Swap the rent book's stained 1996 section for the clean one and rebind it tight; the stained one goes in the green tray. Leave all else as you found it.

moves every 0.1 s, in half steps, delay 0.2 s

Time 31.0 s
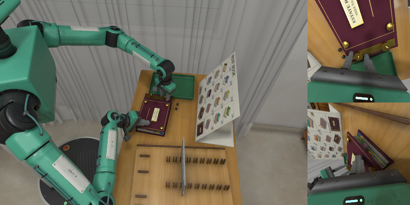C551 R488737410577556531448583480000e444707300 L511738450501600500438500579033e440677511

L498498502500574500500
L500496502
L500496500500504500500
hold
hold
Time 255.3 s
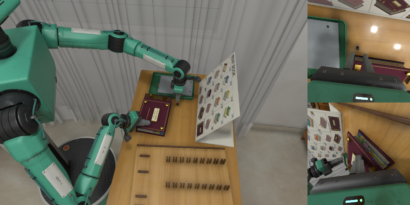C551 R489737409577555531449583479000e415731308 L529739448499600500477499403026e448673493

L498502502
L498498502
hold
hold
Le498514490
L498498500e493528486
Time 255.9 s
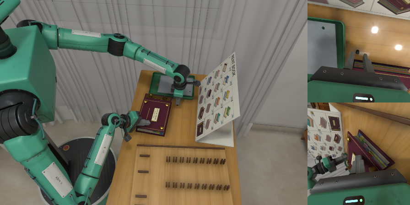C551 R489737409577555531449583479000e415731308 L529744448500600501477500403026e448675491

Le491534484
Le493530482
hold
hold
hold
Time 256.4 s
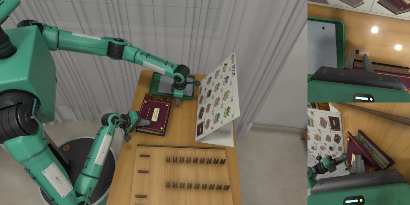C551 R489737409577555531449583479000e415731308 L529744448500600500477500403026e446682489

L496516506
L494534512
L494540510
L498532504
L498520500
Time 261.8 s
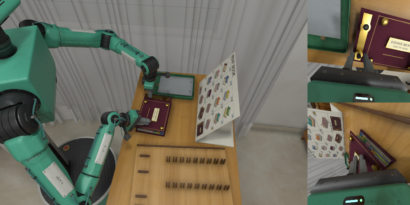C551 R489733409577556531448583479010e416731308 L491735455499600501481501402028e428689522

R464448487500500500511 L517430475
R467448485 L527426461e545446472
R466450487500500500508 L530430457e547432472
R468454489 L525440463e537448471
R472462491 L517458475e523472475
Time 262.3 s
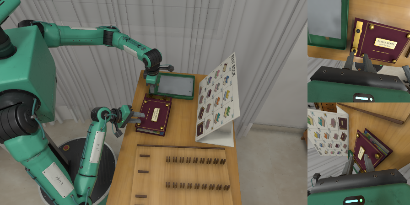C551 R480720405577556531448583479040e417730307 L495718449499600501481501402028e434681518

R484478495 L507478486
R494490500
hold
hold
hold
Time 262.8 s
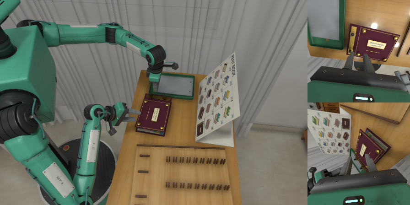C551 R476714404577556531448583479040e418729308 L498710444499600501481501402028e440673513

hold
hold
hold
hold
hold
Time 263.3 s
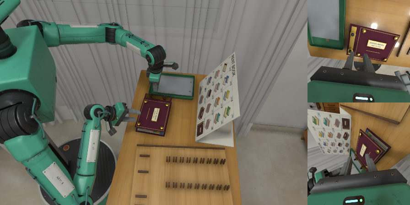C551 R476714404577556531448583479040e418729308 L498710444499600501481501402028e440674513

hold
hold
hold
hold
hold
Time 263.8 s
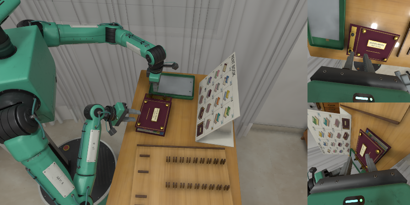C551 R476714404577556531448583479040e418729308 L498711444499600501481501402028e440674513

done
